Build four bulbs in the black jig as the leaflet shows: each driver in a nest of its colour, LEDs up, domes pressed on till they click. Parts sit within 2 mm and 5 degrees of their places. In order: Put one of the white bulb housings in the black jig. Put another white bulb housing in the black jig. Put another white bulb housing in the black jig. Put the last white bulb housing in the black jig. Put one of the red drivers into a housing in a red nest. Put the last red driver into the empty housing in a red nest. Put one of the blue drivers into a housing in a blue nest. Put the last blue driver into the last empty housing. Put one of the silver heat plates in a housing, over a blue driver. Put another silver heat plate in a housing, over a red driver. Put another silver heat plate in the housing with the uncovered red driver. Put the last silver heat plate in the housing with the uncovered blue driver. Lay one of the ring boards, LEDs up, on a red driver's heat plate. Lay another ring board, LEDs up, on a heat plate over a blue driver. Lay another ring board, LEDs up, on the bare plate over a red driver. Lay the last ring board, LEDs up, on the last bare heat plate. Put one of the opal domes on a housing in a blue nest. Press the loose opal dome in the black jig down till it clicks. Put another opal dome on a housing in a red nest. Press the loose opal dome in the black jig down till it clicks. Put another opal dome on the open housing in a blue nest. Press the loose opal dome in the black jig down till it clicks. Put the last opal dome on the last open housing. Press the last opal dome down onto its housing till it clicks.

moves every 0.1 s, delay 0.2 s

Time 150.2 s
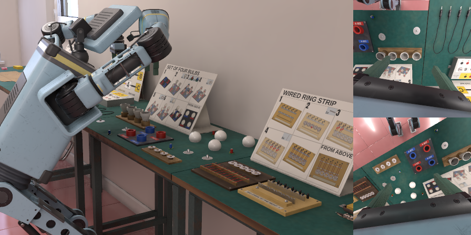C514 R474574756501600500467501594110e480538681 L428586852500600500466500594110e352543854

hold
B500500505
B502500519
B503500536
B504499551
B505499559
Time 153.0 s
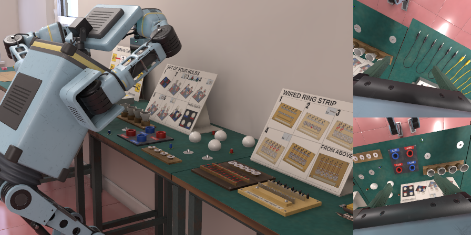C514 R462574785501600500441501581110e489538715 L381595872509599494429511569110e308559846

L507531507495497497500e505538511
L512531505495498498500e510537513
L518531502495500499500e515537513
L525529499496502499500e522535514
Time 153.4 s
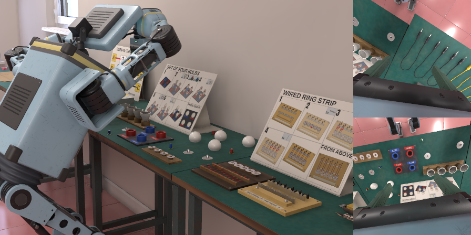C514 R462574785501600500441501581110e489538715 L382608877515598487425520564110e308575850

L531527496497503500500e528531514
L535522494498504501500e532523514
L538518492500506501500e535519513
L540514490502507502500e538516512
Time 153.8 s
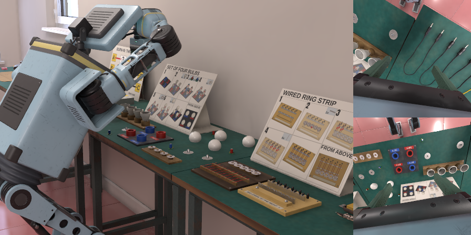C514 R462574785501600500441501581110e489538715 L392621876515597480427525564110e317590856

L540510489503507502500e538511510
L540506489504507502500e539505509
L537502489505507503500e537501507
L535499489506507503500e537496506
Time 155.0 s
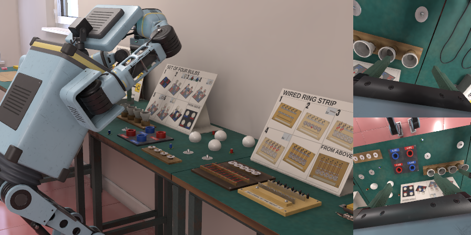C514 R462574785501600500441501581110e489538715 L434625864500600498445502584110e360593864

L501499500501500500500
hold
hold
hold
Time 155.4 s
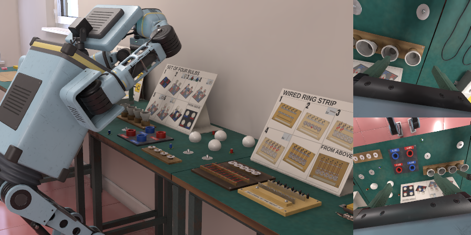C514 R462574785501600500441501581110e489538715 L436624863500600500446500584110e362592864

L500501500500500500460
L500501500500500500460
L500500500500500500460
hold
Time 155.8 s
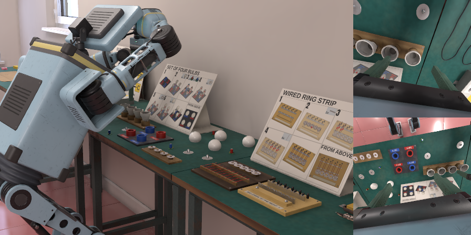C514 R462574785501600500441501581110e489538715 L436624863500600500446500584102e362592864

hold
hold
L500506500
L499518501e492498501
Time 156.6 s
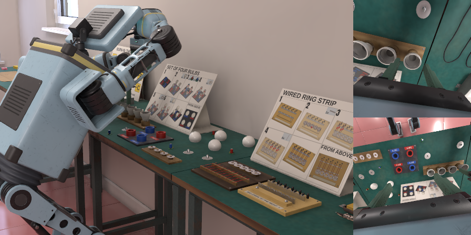C514 R462574785501600500441501581110e489539715 L436631864500600500446500584062e360592864

L500503500
hold
L500500500500500500481
hold
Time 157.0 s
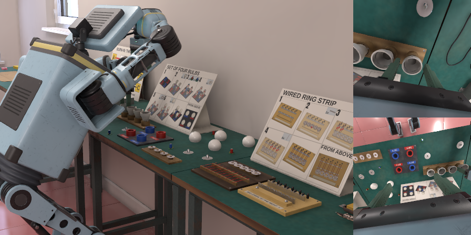C514 R462574785501600500441501581110e489539715 L436635864500600500447500584062e360594864

hold
hold
hold
L500500500500500500492
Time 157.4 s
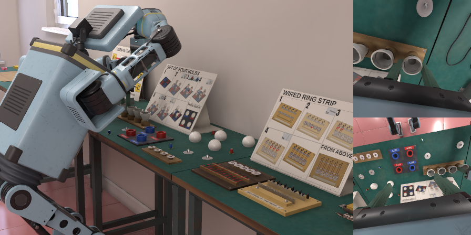C514 R462574785501600500441501581110e489539715 L436635864500600500447500585048e360594864

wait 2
R508501503500501500460 L500487500
R517504506500501500460 L500472499
R526516508500501500460 L502461493e506478501
R533529511500501500472 L503457484e507468500
R535535512500501500500 L505466469e509470499
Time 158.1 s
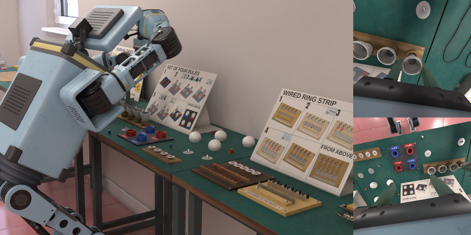C514 R467576787501600500442501581083e490540716 L436627863500600500447500584048e360592864

R534535512501501500500 L507481456e512475498
R534536512501502500500 L508493449e515486498
R534535511e508523505 L509497447e521493495
R533536511500501500500e506520506 L509500446e524498494
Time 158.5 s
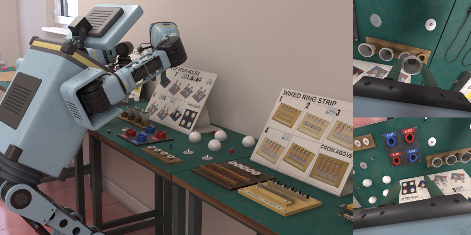C514 R482591792500600500443500582062e495548717 L438614848500600501446499584048e364579864

R532534512500501500500e504518507 L510501447e529497494
R531538511500502500500e504522508 L509505446e532499493
R528535510e503521507 L509504447e534498490
R519530507e502517506 L509505447e536498487
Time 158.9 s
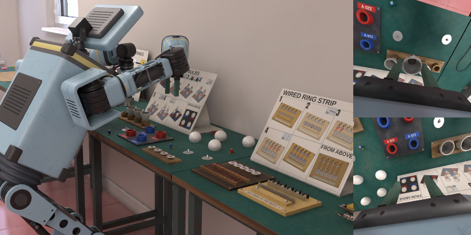C514 R497607797500600499445500583062e498558720 L442615824500600501446499584048e375577862

R510521504501501499500 L509505447e536496484
R504511501 L509506447
L509508448
L509511450
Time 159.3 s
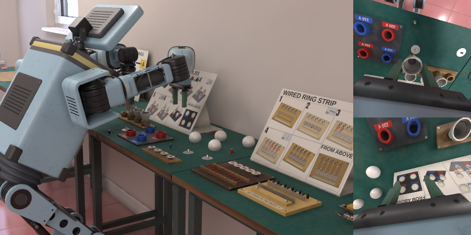C514 R504618799500600500446500584062e498565722 L446617800500600501446499584048e391576856

L508512454
L505515468
L503517483
L501512494
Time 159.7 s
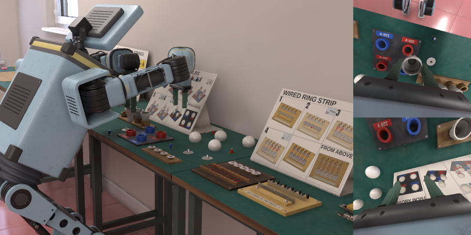C514 R505619799500600500446500584062e499565722 L450622779500600501447499585048e408576845

hold
hold
hold
L500504500
L501509499
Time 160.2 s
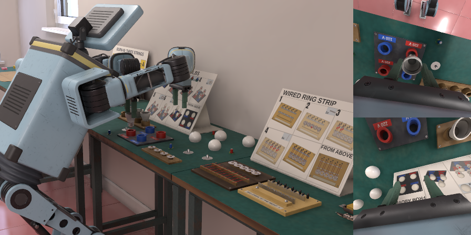C514 R504619799500600500446500584062e499565722 L450626777500600500446500584048e411579842

L501513499
L500514499
L500514500
L500512501e500504500
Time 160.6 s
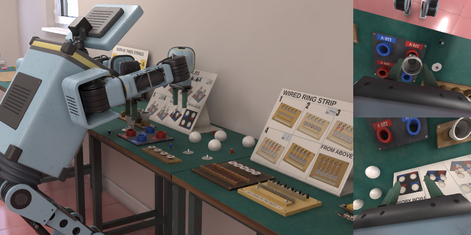C514 R504619799500600500446500584062e499565722 L450629776500600500446500584048e411581842

L500508500e499501502
L500503500500500500514
hold
hold
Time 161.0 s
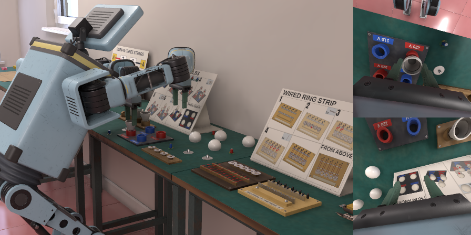C514 R504619799500600500446500584062e499566722 L450635776500600500446500584048e411583842

hold
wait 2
L499487501
L498475505
L492475521
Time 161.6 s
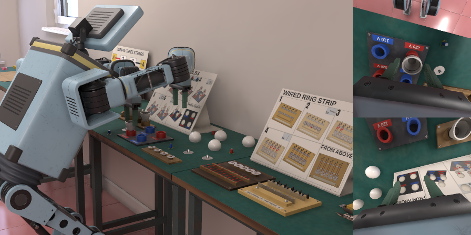C514 R504619799500600500446500584062e499566722 L450635776500600500447500584062e411583842

L484482539
L481486548
R498499501 L480488549e455496527
R493494503 L480490548e453496524
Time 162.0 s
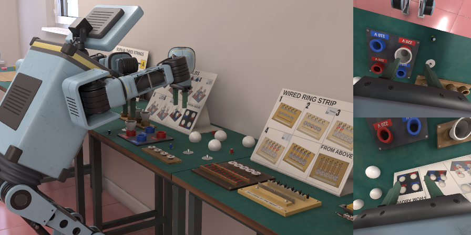C514 R505619799500600500446500584062e499566722 L447625785500600500446500584062e403579849

R486491507 L481491549500500500500e453500520
R474495513 L480492549e452501517
R464501518 L480493549
R460506520499500501500 L480493549
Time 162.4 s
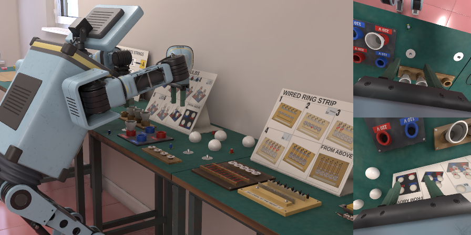C514 R501617801500600500447500584062e497564723 L438620807500600500447500584062e382578860

R460508520 L480493549
R460509519 L481495548
R461509519e481502521 L483498545
R462511519e479501521 L487503533
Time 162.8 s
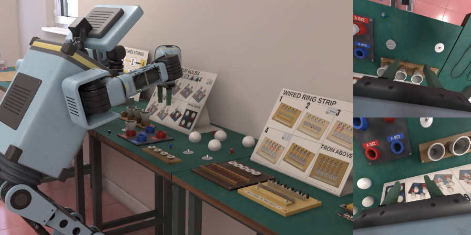C514 R485618809500600500447500585062e491565732 L429617829500600499447501585062e362579864

R465512517 L492508520
R476514512 L497507509
R488515506
R495510502
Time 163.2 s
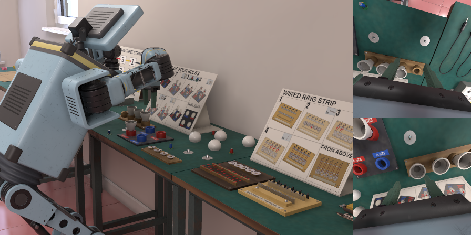C514 R468623818500600500446500584062e482567742 L423618844500600500447500585062e351581865

hold
hold
hold
R506492494
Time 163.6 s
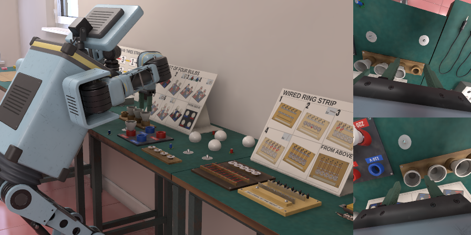C514 R464627819500600500447500584062e480569744 L423619845500600500446500584062e350581865

R513485487 L501500500
R523485478 L508497501
R530489470 L516497503
R535492467500500500500e528491465 L527503505e523498500
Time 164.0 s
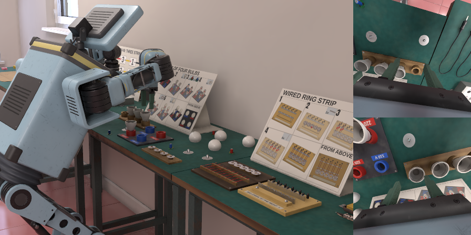C514 R468623815500600500446500584062e483567741 L423619845500600500446500584062e350581865

R534493467e525491465 L534511506e531500499
R534493466e523495464 L536515507e533503497
R534494466e521497464 L533517506
R534494466e518497465 L524517504
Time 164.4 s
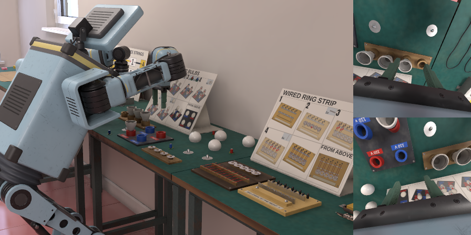C514 R483619801500600500446500584062e495564726 L436621847500600500447500584062e361581864

R534494466 L513514502
R534495466 L505508501
R533496467
R533498467e510501466 L500500501
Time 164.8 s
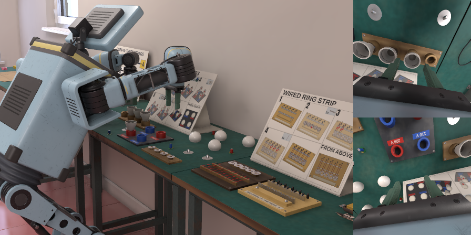C514 R498617785500600500446500584062e504563710 L445628849500600500447500585062e370583863

R531500469e507499470
R523505478
R513509488
R506507495
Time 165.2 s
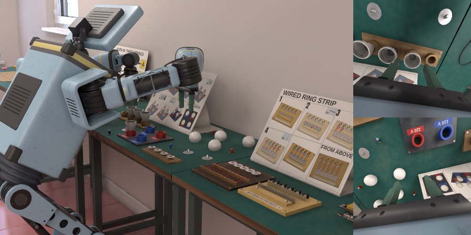C514 R512616771500600500447500585062e508563695 L445628849500600500447500585062e370583863

hold
hold
hold
R500500500 L500511500
L500520500
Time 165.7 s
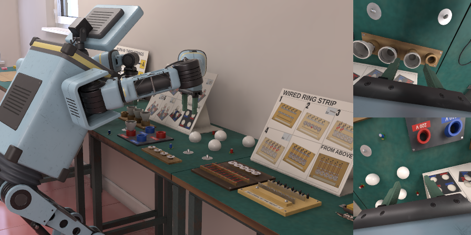C514 R514619769500600500446500584062e509565692 L445628849500600500447500585062e370584863

L500517500
L500510500
L500504500
hold
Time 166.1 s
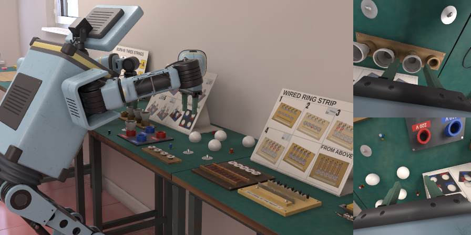C514 R514619769500600500446500584062e509565692 L445634849500600500447500584062e370586863

L500500500500500500481
hold
hold
hold
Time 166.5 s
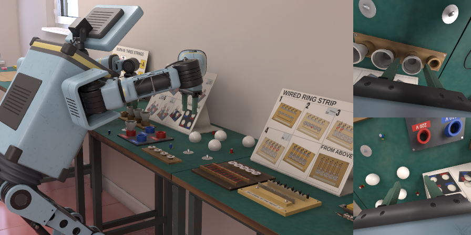C514 R514619769500600500447500584062e509565692 L445635849500600500447500585057e369587863

hold
L500500500500500500492
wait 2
L500488500
L500475499
L501463496
L503457491e508480498
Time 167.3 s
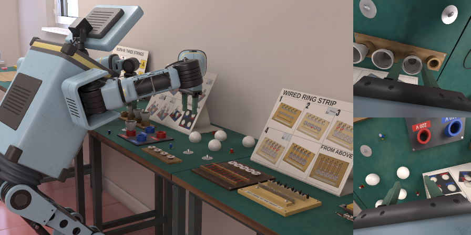C514 R514619769500600500447500584062e509565692 L445633849500600500447500585048e370586863

L509464479e518480495
L515477465e524487493
L519489458e529493491
L519496455e531494489
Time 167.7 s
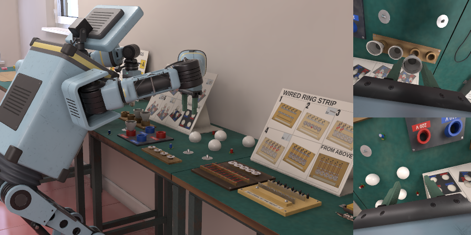C514 R514619769500600500446500584062e509565692 L447616844500600500446500584048e374579862

L519499455
L519501455
L520504454
L520505454
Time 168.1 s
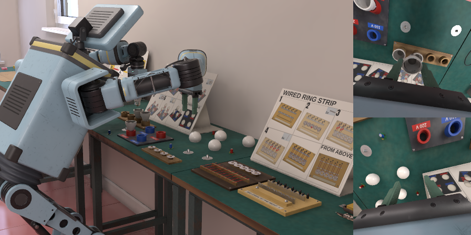C514 R514619769500600500447500584062e509564692 L455613825500600501446499584048e388575857

L519507455
L519509456e530498478
L518513459
L516517464
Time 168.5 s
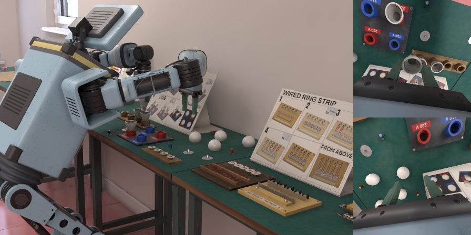C514 R514619769500600500447500584062e509565692 L464615804500600500446500584048e403576849

L510520477
L504519491
L500512498
hold
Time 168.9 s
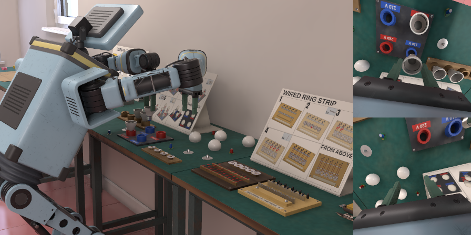C514 R514619769500600500447500584062e509564692 L470623789500600501446499584048e413578840

L500500500
hold
L500501500
L500504501
L500509502
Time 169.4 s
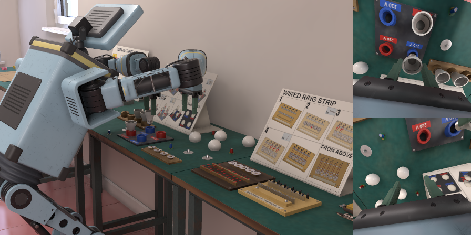C514 R514619769500600500446500584062e509564692 L470626789500600500446500584048e413580840

L500512502
L500514500
L501514500
L500513500
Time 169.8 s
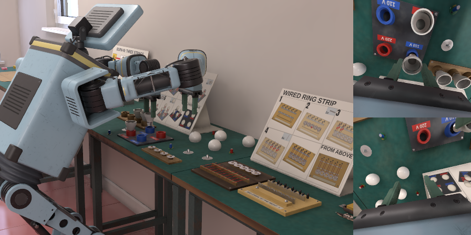C514 R514619769500600500446500584062e509564692 L470629789500600500446500584048e413582840

L500508500
L500504500500500500514
L500501500
hold
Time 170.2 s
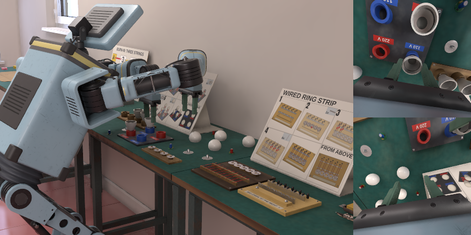C514 R514619769500600500447500584062e509564692 L471634789500600500447500584048e413585840

hold
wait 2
L499487501
R499499501 L496476504
R494494506 L484475515e485485514
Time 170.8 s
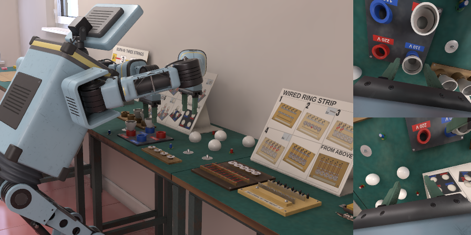C514 R514619769500600500447500584062e509564692 L471635789500600500447500585062e413585840

R487490513 L471480528e471488525
R476493523 L465486535e461493530
R469499531 L463489536
R466503534 L463490536
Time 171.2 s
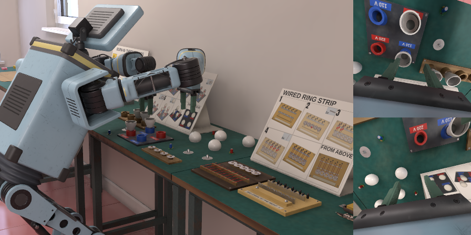C514 R512617772500600500446500584062e509564695 L464625796500600500446500584062e406580846

R466504534 L464491535
R466505533 L464492535
R466506533e483498534 L463493536
R466506534 L463493536e450497513
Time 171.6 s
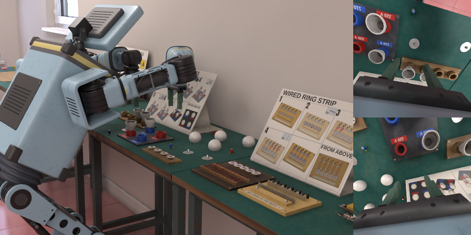C514 R497617787500600500447500584062e504563710 L448620812501600500447500584062e387579858

R466506534 L463493536
R466507534 L464495535
R466508533 L467498533
R467509532 L476504524
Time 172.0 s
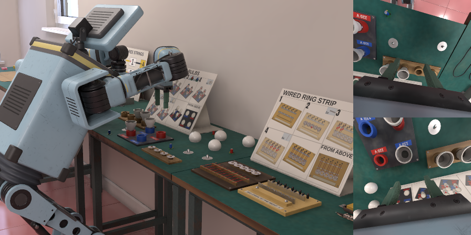C514 R482620802500600500447500584062e496563726 L431617828501600500447500584062e365579864

R470510530 L485508514
R479512521 L494506506
R489513512e488504511 L499502501
R496508505e495501504
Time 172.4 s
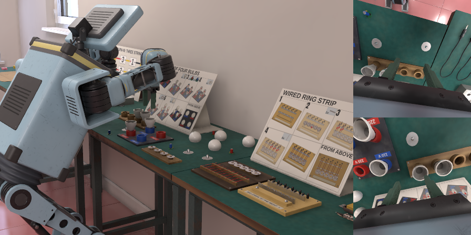C514 R467624816500600500446500584062e484568741 L420618839500600500446500584062e349581864

R499502501 L500500500
hold
hold
R500510500
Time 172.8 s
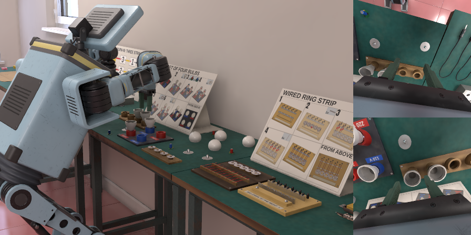C514 R464627819500600500446500584062e481569744 L420619839500600500447500585062e349581864

R501518501
R501517501
R500510500
R499505499
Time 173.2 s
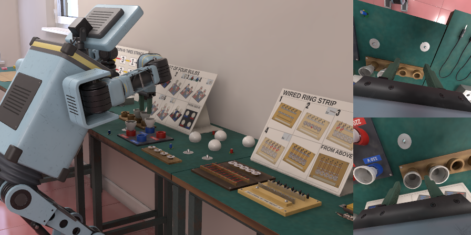C514 R465631819500600500446500584062e481571744 L419619839500600500446500584062e349581864

hold
hold
R501500500500500500481
hold
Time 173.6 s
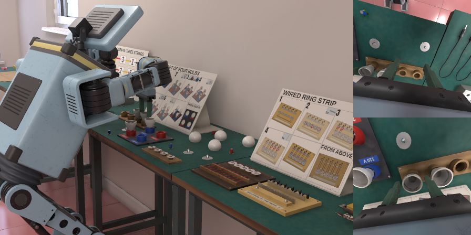C514 R464634819500600500446500584062e481573744 L420619839500600500446500584062e349581864

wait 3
R500500500500500500492
hold
hold
R500488500
R500475499
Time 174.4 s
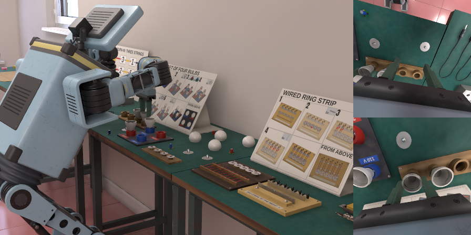C514 R465634819500600500446500584048e481573744 L420619839500600500446500584062e349581864

R503466493e503480493
R506464484e510477485
R511472472e520479475
R515483462
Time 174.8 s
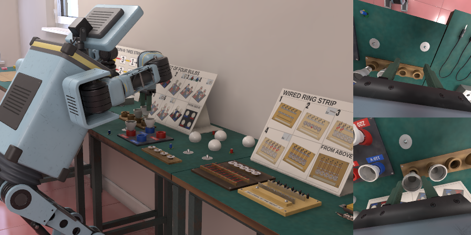C514 R465625818500600500446500584048e482568742 L420619839500600500446500584062e349581864

R517489457
R517493455
R518496455e525494458
R518497455e522495457
